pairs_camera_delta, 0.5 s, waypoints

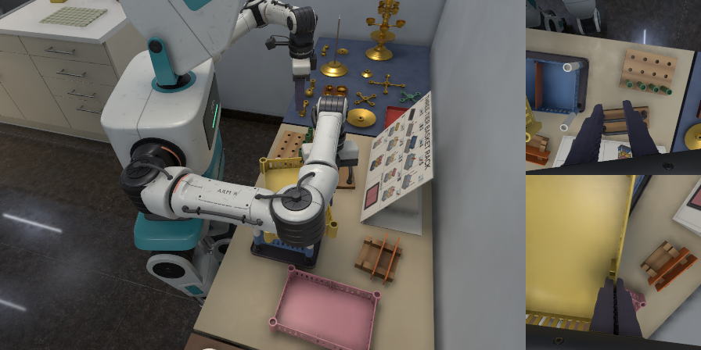R 169 67 916, 6 82 57, 100 -7 0, 2. L 114 -226 1090, 5 68 73, 3 -74 68, 30. Base. Camera 969, -5 -68 -73

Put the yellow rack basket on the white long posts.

R: position x=-12 y=-29 z=+28 rotation rx=+1.3 ry=+12.6 rz=+13.5 grip=-2 | L: position x=+0 y=+0 z=+0 rotation rx=-0.1 ry=+0.0 rz=+0.0 | base forward=+0 left=+0 turn_left=+0.0
